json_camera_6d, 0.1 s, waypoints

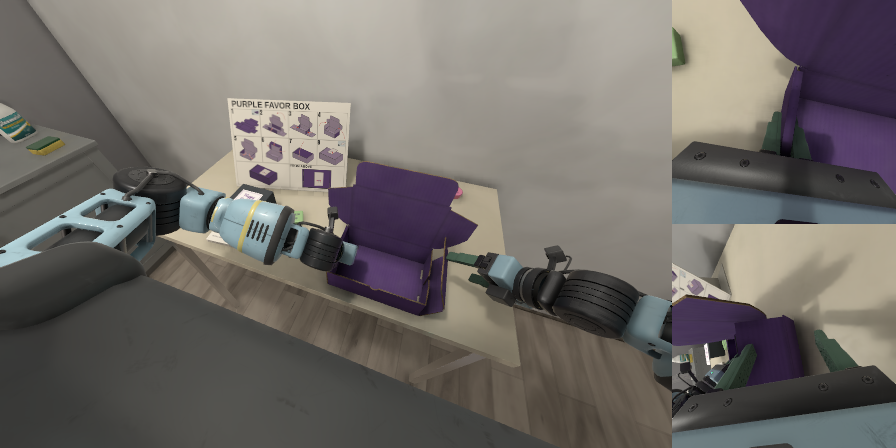R 296 102 516, -35 -5 94, 74 60 31, 82. L 17 70 647, 22 10 97, 93 27 -24, 9. Base. Head 20 50. Camera 572, 0 -64 -76
{"right": {"position": [0.296, 0.102, 0.516], "rotation": [0.581, -0.796, 0.172, 0.735, 0.603, 0.309], "gripper": 0.082}, "left": {"position": [0.017, 0.070, 0.647], "rotation": [0.286, -0.958, 0.028, 0.932, 0.272, -0.240], "gripper": 0.009}, "base": [0.000, 0.000, 0.000], "head": [0.351, 0.872]}

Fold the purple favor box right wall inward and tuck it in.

{"right": {"position": [0.247, 0.098, 0.541], "rotation": [0.611, -0.768, 0.191, 0.680, 0.633, 0.370], "gripper": 0.082}, "left": {"position": [0.017, 0.075, 0.654], "rotation": [0.284, -0.958, 0.026, 0.933, 0.270, -0.240], "gripper": 0.007}, "base": [0.000, 0.000, 0.000], "head": [0.342, 0.868]}
